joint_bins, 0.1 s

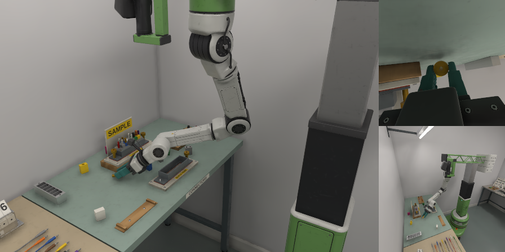R joints 110 32 -137 99 -158 21 1, 715 91 832, 73 36 -58, -43 90 1, 24. Torso joints 606. Base. Camera -170 939 1614, 48 -77 -43, -85 -53 -1

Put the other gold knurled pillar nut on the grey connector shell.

133 131 128 143 128 140 127 55 128 128 128 128
